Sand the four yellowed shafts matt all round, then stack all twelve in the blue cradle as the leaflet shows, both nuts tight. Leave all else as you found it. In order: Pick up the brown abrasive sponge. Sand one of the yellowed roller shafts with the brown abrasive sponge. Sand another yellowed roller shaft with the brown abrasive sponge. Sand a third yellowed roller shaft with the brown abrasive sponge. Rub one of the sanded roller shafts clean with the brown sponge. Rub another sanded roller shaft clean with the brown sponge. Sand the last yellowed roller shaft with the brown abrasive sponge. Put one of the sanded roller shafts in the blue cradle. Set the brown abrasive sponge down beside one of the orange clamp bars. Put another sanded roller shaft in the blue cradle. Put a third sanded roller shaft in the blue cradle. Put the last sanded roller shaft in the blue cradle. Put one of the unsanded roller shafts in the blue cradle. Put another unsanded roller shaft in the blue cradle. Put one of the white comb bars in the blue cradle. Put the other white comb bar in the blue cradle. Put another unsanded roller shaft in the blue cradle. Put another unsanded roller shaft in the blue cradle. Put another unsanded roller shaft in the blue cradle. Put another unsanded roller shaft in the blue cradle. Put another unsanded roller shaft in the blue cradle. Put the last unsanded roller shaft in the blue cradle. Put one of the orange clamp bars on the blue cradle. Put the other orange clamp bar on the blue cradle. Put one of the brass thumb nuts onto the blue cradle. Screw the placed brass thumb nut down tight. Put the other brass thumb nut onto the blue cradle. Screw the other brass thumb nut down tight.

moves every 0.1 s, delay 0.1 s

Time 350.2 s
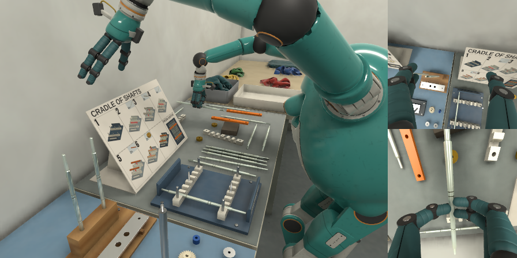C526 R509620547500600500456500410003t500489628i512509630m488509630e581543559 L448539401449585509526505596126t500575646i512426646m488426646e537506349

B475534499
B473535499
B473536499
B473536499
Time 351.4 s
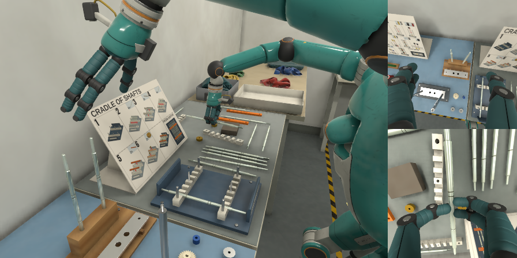C526 R523619500500600500455500411003t500489628i512509630m488509630e594543515 L461539354449585510526505596126t500575646i512426646m488426646e549506305

hold
hold
hold
hold
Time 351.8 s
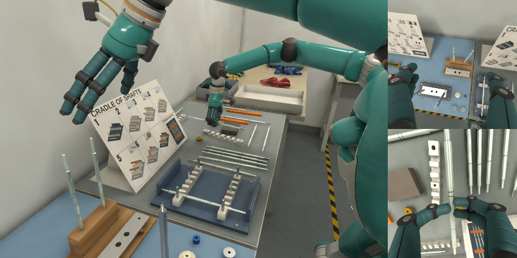C526 R524619498500600500455500411003t500489628i512509630m488509630e595543512 L462539353449585510526505596126t500575646i512426646m488426646e550506303

hold
hold
hold
hold
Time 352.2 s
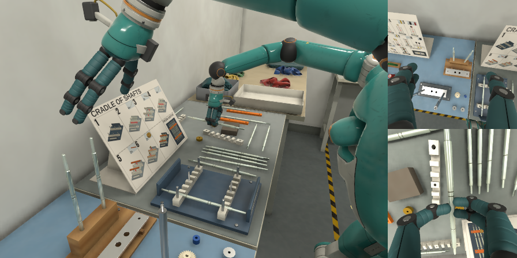C526 R524619498500600500455500411003t500489628i512509630m488509630e595543512 L462539352449585510526505596126t500575646i512426646m488426646e550506303

hold
R500499498
R499495492499500500500
R497490483498499501500
R495482468497499501500
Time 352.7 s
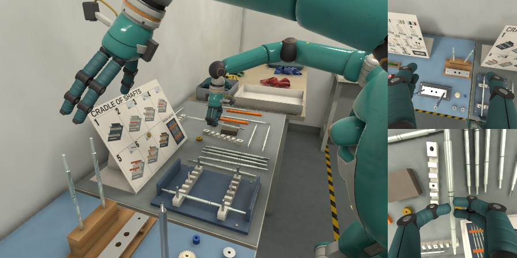C526 R523618496500600499455499411003t500489628i512509630m488509630e595543512 L462539352449585510526505596126t500575646i512426646m488426646e550506303

R493475454496499502500
R492475445496499502500e489487487
R492479441495498502500e485489483
R491487440495498502500e483494481
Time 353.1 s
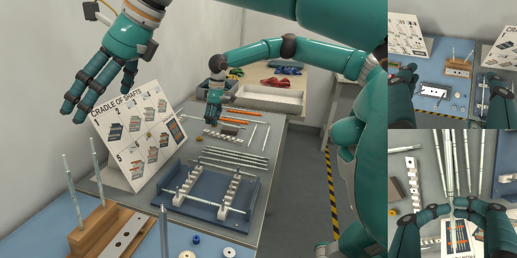C526 R521608472497600493457492410003t500489628i512509630m488509630e590537506 L462539352449585510526505596126t500575646i512426646m488426646e550506303

R490493438494498503500e482499479
R491499437494498502500e480503476
R490499437494498503500e481502474
R491503437495498503500e481504472
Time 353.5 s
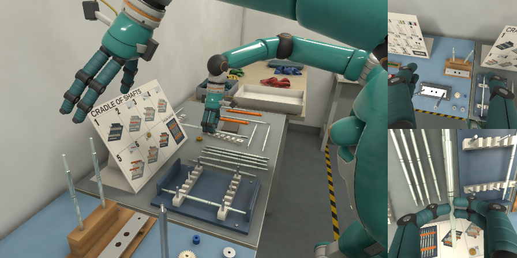C526 R517606445494599484460483410003t500489628i512509630m488509630e582538496 L462539352449585510526505596126t500575646i512426646m488426646e550506303

R491503438495499503500e481506470
R491509439494499503500e482511469
R491516442494498503500e483515467
R492523445495498503500e484518465
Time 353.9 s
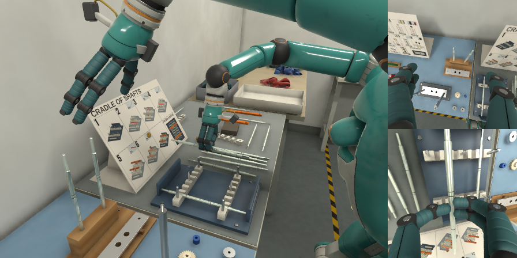C526 R513610418491597476463475411003t500489628i512509630m488509630e574542482 L462539352449585510526505596126t500575646i512426646m488426646e550506303

R493526450496498502500e487520466
R495521463497499502500e491516474
R497512477498500502500
R499505490
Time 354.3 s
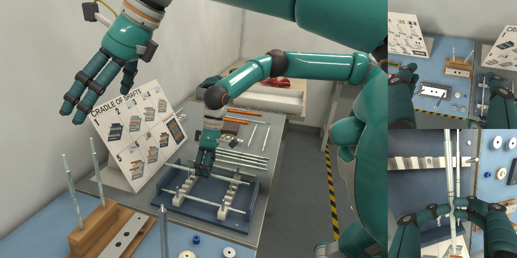C526 R511619401489595472465470411003t500489628i512509630m488509630e570549470 L462539352449585510526505596126t500575646i512426646m488426646e550506303

R500502497
hold
hold
R500499500
hold
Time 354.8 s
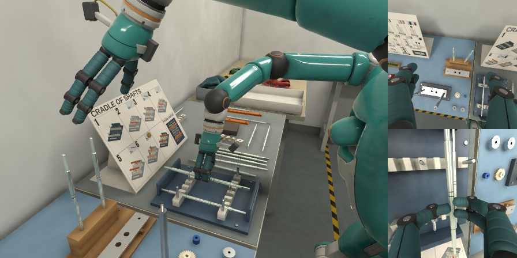C526 R511619400489595472465470411003t500489628i512509630m488509630e569549469 L462539352449585510526505596126t500575646i512426646m488426646e550506303

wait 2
R500505499
R501511498499499499500
R502518498499499498500
R501522498
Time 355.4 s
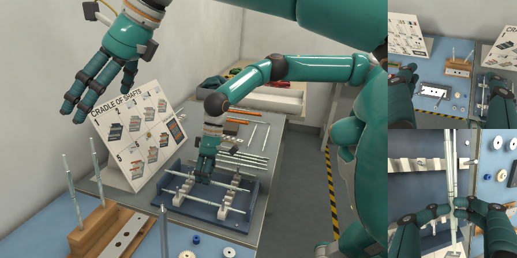C526 R512624400490595471465469412003t500489628i512509630m488509630e569553468 L462539352449585510526505596126t500575646i512426646m488426646e550506303

R501523499
R500521500
R499516501
R500512500
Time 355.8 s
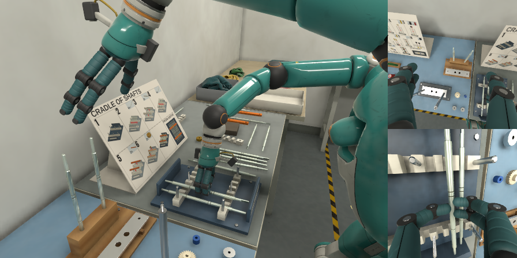C526 R512633399491595470465469412003t500489628i512509630m488509630e569558467 L462539352449585510526505596126t500575646i512426646m488426646e550506303

R500508500
R500506500
Re500498499
hold
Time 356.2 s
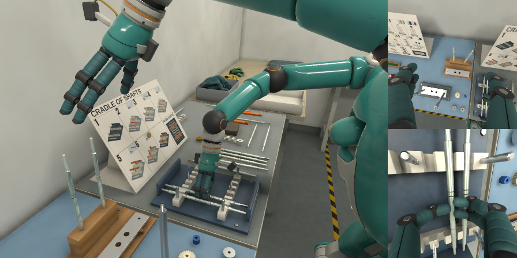C526 R512636399491595470465469412003t500489628i512509630m488509630e570560466 L462539352449585510526505596126t500575646i512426646m488426646e550506303

hold
hold
Rt500509495i500492496m500492496
Rt500500501i500499500m500499500
Rt500498500i500501500m500501500
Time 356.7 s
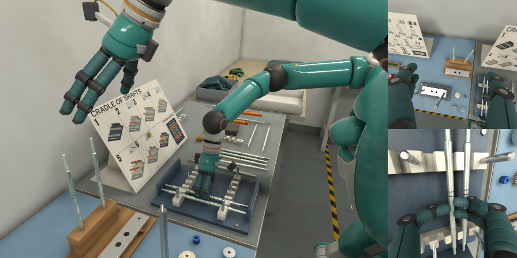C526 R511635399491595470465469412003t500489629i512509630m488509630e569559466 L462539352449585510526505596126t500575646i512426646m488426646e550506303

Rt500497500i500503500m500503500
R500501500500500499500t500497499i500504500m500504500
Rt500495500i500506500m500506500
Rt500496500m500506500
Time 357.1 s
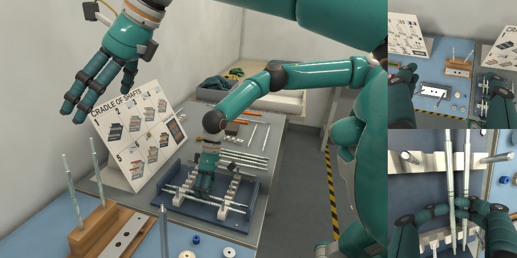C526 R512636399491595471465469412011t500485629i512513630m488513630e569560466 L462539352449585510526505596126t500575646i512426646m488426646e550506303

R500500500m500504500
hold
hold
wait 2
R500496501i500501500m500501500
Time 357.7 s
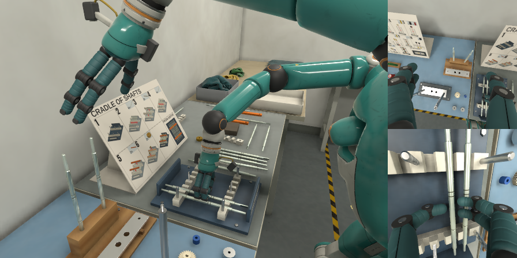C526 R512636399491595470465469412017t500482629i512516630m488516630e569560466 L462539352449585510526505596126t500575646i512426646m488426646e550506303

R501490503
R502480504
R502473505
R504468509500502499500
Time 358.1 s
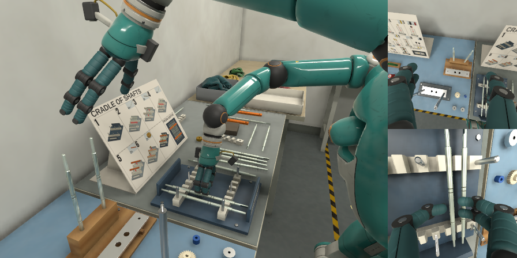C526 R512628401491595471465469412018t500482629i512517630m488517630e570555469 L462539352449585510526505596126t500575646i512426646m488426646e550506303

R508469514500506498500t500499500i500501500e504476519
R515481529501511496500e509479530
R523496544501517494500e515485540
R528503552501520493500e520489545
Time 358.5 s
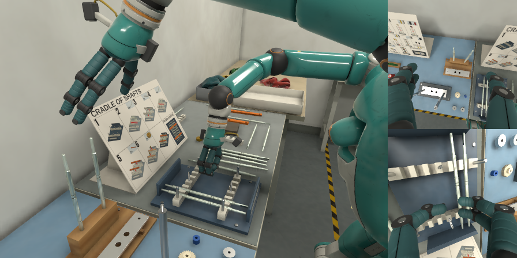C526 R518620413491596473449473418019t500481629i512518631m488517630e574546482 L462539352449585510526505596126t500575646i512426646m488426646e550506302

R529504554502521493500t500500501e522489543
R529506553503521493500e524491540
R529505553502521493500e526491537
R529504554502521493500e529491535
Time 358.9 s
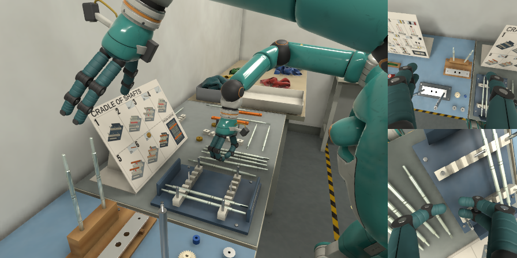C526 R531622437493598479424481438020t500481630i512518631m488517630e585542501 L462539352449585510526505596126t500575646i512426646m488426646e550506302

R529505554503521494500e531492533
R529505554503521494500e533491531
R529505553503522495500
R528505553503522495500
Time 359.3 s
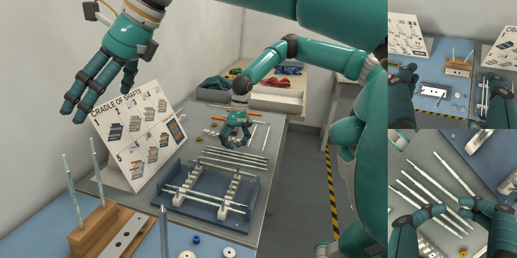C526 R543624461495599486407490465020t500481630i512518631m488517630e599538515 L462539352449585510526505596126t500575646i512426646m488426646e550506303

R529505554504521495500
R529505554504521496500e537494521
R529505554504522497500e537493518
R529505554504522497500e538495516
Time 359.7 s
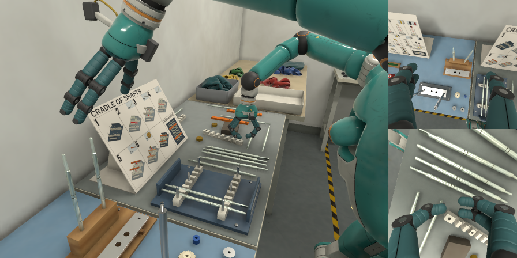C526 R554626482497600491400496493020t500481630i512518631m488517630e611537522 L462539352449585510526505596126t500575646i512426646m488426646e550506302

R529504554504521497500e537495513
R528504552504521497500
R526505547503519498500
R519503535503514499500
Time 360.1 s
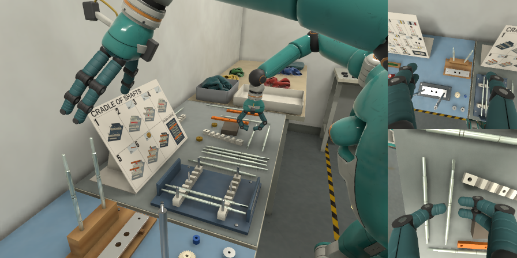C526 R565628505499600498403500524020t500481630i512518631m488517630e627535528 L462539352449585510526505596126t500575646i512426646m488426646e550506303

R512502522502509499500
R505501510
hold
R500500500
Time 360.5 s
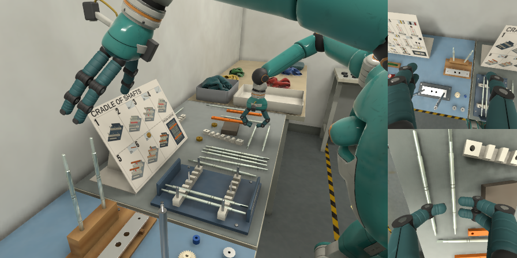C526 R570628513500600500406500535020t500481630i512518631m488517630e634535530 L462539352449585510526505596126t500575646i512426646m488426646e550506303

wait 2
R499504500
R499509501
R499517501
R499523501
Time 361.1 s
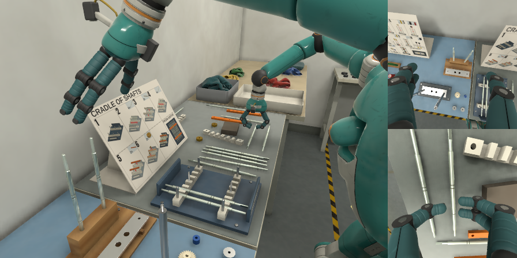C526 R570631513500600500406500535020t500481630i512518631m488517630e633536530 L462539352449585510526505596126t500575646i512426646m488426646e550506303

R499523501
R499519501
R500514501e494502499
R500509500e495501499
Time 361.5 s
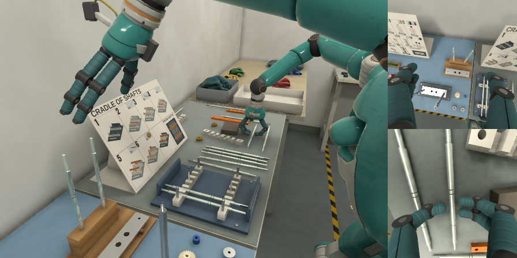C526 R569641514500600500406500535020t500481630i512518631m488517630e629540530 L462539352449585510526505596126t500575646i512426646m488426646e550506303

R500504500501500500500
hold
hold
Rt500504500i500496500m500496500
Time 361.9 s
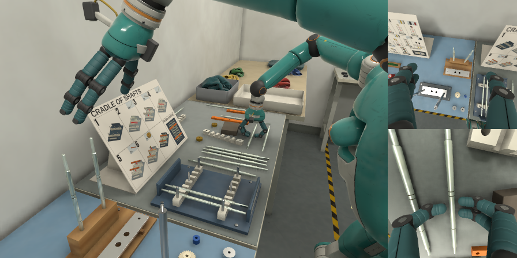C526 R569642514500600500406500535019t500481629i512518630m488517630e629540530 L462539352449585510526505596126t500575646i512426646m488426646e550506303

Rt500505500i500495500m500495500
hold
Rt500503500i500495500m500495500
Rt500503500i500495500m500495500
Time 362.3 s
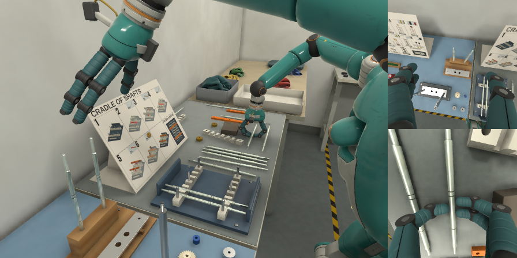C526 R569642514500600500406500535010t500486629i512514630m488513630e629540530 L462539352449585510526505596126t500575646i512426646m488426646e550506303

Rm500495500
Rt500498500i500495500m500501500
Rt500505496i500495497m500495497
Rt500512491i500490493m500490493
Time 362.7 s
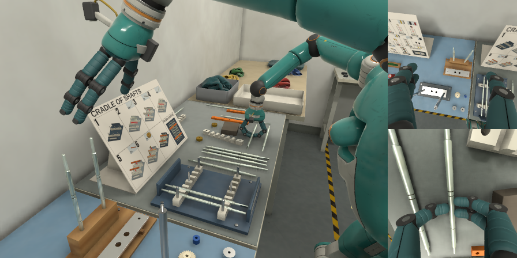C526 R569642514500600500406500535007t500486629i512510631m488511631e629540530 L462539352449585510526505596126t500575646i512426646m488426646e550506303

Rt500519487i500487491m500485491
Rt500516489
Rt500517489i500486492m500486492
hold
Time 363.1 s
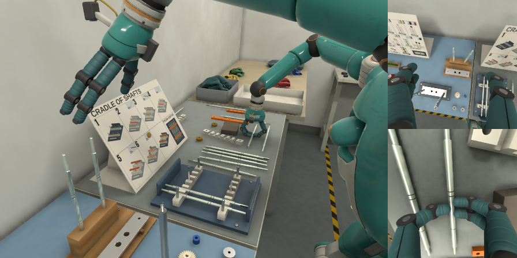C526 R569642514500600500406500535003t500489628i512509629m488509629e629540530 L462539352449585510526505596126t500575646i512426646m488426646e550506303

hold
R499497500m500485492
R499493500
R499485500
R499477497499499500500
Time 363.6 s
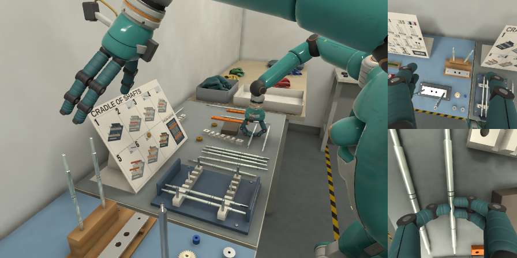C526 R569640514500600500406500535003t500489628i512509630m488509630e630539530 L462539352449585510526505596126t500575646i512426646m488426646e550506303

R492467486498494501500
R485461473498489501500
R480459464498486501500
R478459460497484501500e482485492
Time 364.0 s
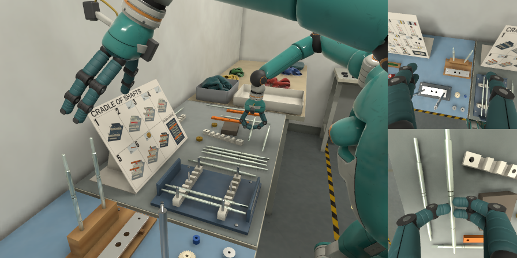C526 R565625506499600498403499524003t500489628i512509630m488508630e629534529 L462539352449585510526505596126t500575646i512426646m488426646e550506303

R478461458497483501500e480485491
R477465456497482502500e476487489
R475474454497481503500
R473481451497480503500
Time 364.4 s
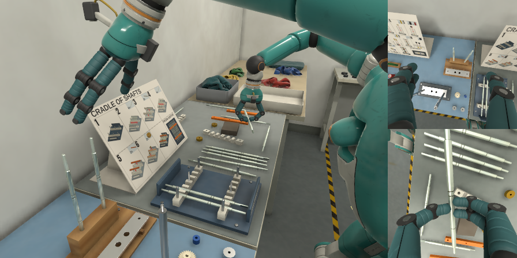C526 R556610487497600493400497498003t500489628i512509630m488508630e619528524 L462539352449585510526505596126t500575646i512426646m488426646e550506303

R472490448497479503500
R471496447496478504500e461503479
R471499446496478505500e461504476
R470499445497478505500e461506473
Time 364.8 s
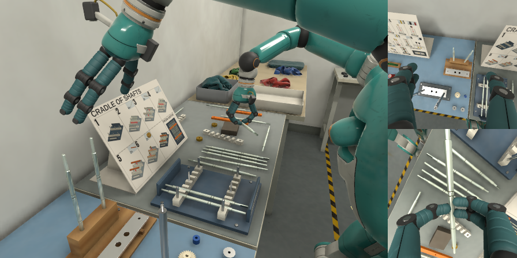C526 R545606467496599488405492471003t500489628i512509630m488508630e606529518 L462539352449585510526505596126t500575646i512426646m488426646e550506303

R471501445498478506500e462509471
R471501446498478506500e465509469
R471504447497478506500e467511467
R472508447497478507500e469514465
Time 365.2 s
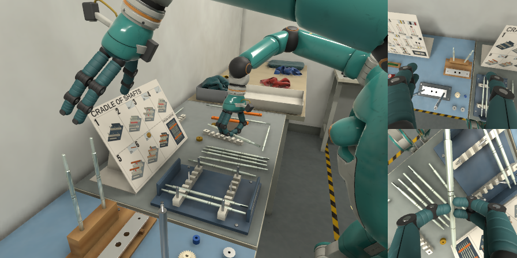C526 R533606443493598482420484442003t500489628i512509630m488508630e590532505 L462539352449585510526505596126t500575646i512426646m488426646e550506303

R473514449498479507500e471518463
R473518450498480507500e473521461
R474521452498481507500e477523461
R476521456499482507500e481522461
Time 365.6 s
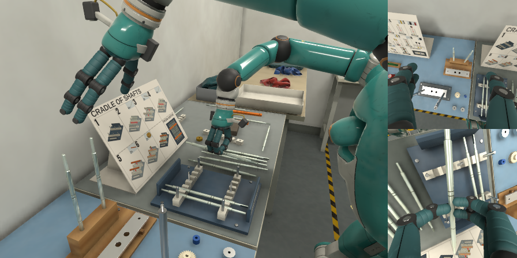C526 R520613417491596474448474419003t500489628i512509630m488508630e575542484 L462539352449585510526505596126t500575646i512426646m488426646e550506303

R482516467499487506500
R489511480499492504500
R495505492
R499501499500499501500
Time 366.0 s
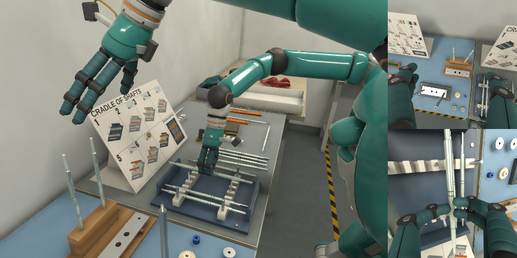C526 R513619405489595471464469412003t500489628i512509630m488508630e571548475 L462539352449585510526505596126t500575646i512426646m488426646e550506303

R500499501m500485490
hold
R500500500
hold
hold
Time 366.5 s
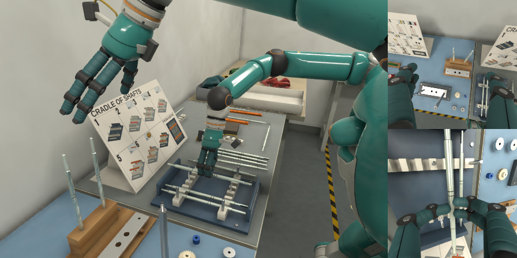C526 R513619405489595471465469412003t500489628i512509630m488508630e571548474 L462539352449585510526505596126t500575646i512426646m488426646e550506303

R500505501
R501511501
R502518502
R502522502
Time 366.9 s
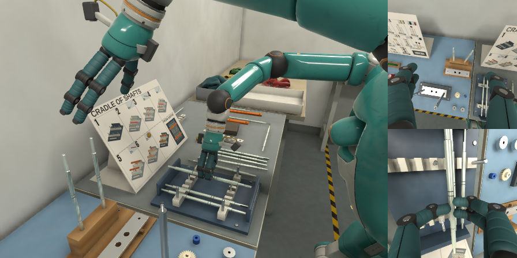C526 R513622405489595471465469412003t500489628i512509630m488508630e571550474 L462539352449585510526505596126t500575646i512426646m488426646e550506303

R501524502
R500522500
R500518500
R500513500e500505497
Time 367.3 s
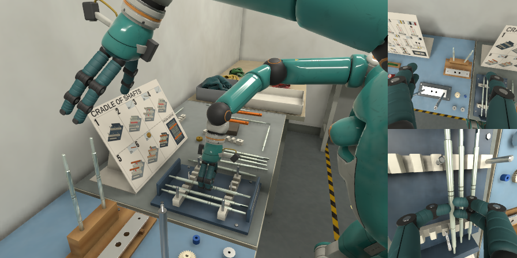C526 R514633405489595471465469412003t500489628i512509630m488508630e571557474 L462539352449585510526505596126t500575646i512426646m488426646e550506303

R500508500e500502498
R500505500e500502499
Re500502500
R500501501
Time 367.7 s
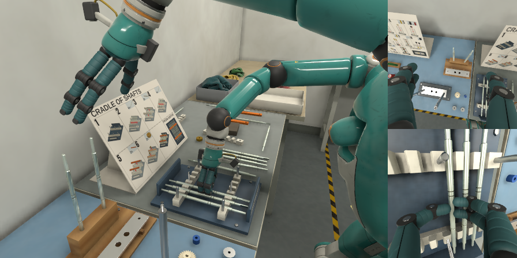C526 R514636405489595471465469412003t500489628i512509630m488508630e571558473 L462539352449585510526505596126t500575646i512426646m488426646e550506303

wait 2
Rt500509495i500492496m500492495
Rt500499500i500499500m500499500
Rt500498500i500501500m500501500
Rt500497500i500503500m500503500
Rt500497500i500504500m500504500
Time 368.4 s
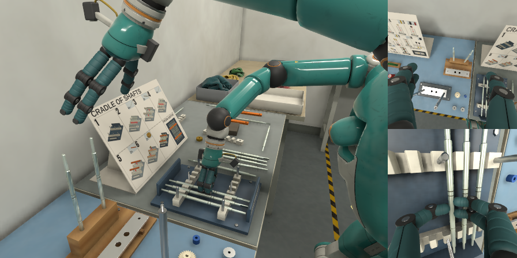C526 R514635405489595471465469412006t500487629i512510630m488510630e571558473 L462539352449585510526505596126t500575646i512426646m488426646e550506303

Rt500495500i500506500m500507500
Ri500506500m500507500
Ri500506500m500504500
Rt500499501
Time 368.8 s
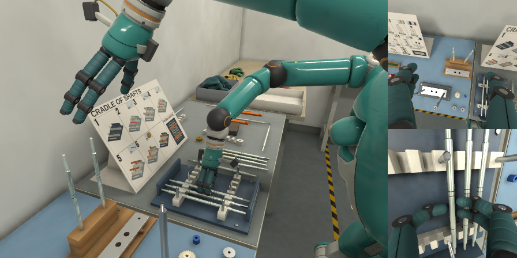C526 R514636405489595471465469412016t500482629i512515630m488516630e571558473 L462539352449585510526505596126t500575646i512426646m488426646e550506303

Rt500500501i500502501
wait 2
R500496501i500502501
R501491502
R502481504i500500501
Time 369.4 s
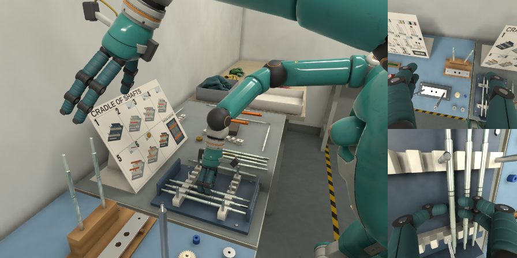C526 R514635406489595471465469412018t500482630i512518631m488517630e571557474 L462539352449585510526505596126t500575646i512426646m488426646e550506303

R503474505500501499500i500499500
R504468507500502499500
R508468512500505498500t500499500m500501500e505476516
R518480526500511496500e511477527
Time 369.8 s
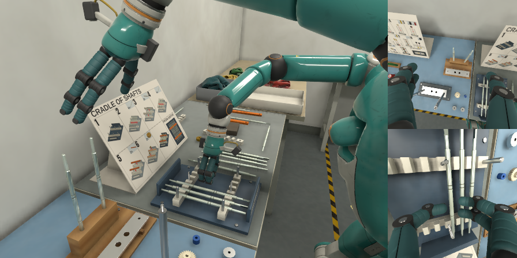C526 R515625408489595471464469412018t500482630i512518631m488517630e572551478 L462539352449585510526505596126t500575646i512426646m488426646e550506303

R529495539501516494500e518484538
R534502547501520493500e522487541
R536505549502521492500e525489540
R535504548502521493500e528490538
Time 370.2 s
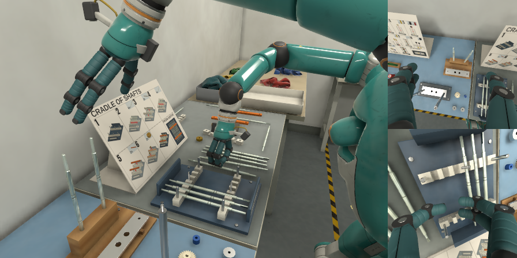C526 R528620426490597476439475424019t500481630i512518631m488518630e582542497 L462539352449585510526505596126t500575646i512426646m488426646e550506303

R536505549502521493500e530491536
R536505550502521493500e532491534
R536505549502521493500e534490531
R535505549502522494500
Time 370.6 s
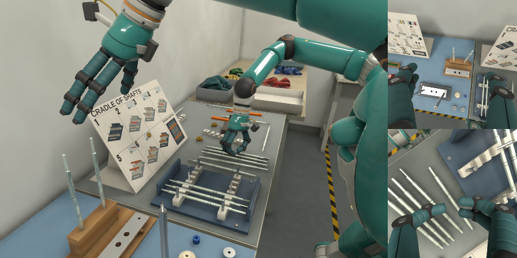C526 R541622445492598481419483444020t500481630i512518631m488518630e592539509 L462539352449585510526505596126t500575646i512426646m488426646e550506302

R535505549503522495500
R536506549503521495500
R536505549503521495500
R536505549503521495500e542493518
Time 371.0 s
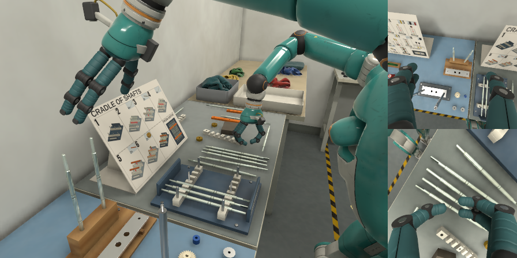C526 R558625470495599488403492476020t500481630i512518631m488518630e614536524 L462539352449585510526505596126t500575646i512426646m488426646e550506302

R536505550504522496500
R535504549504522497500
R536505548504521497500
R535505547504520497500
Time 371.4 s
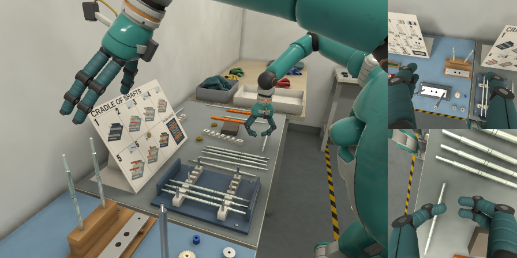C526 R573627491497600495400498509020t500481630i512518631m488518630e634534530 L462539352449585510526505596126t500575646i512426646m488426646e550506302

R532504543503519497500
R523503532503514498500
R514502520502509499500
R507501509
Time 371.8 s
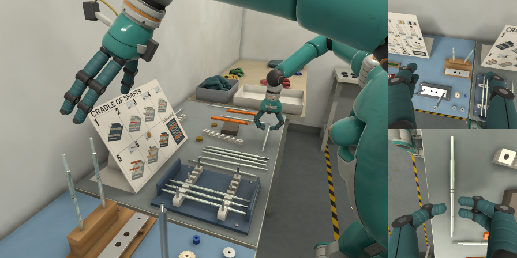C526 R584628507499600499405500531020t500481630i512518631m488518630e646533531 L462539352449585510527505596126t500575646i512426646m488426646e550506303

hold
R500500500
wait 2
R499504500
R498509500
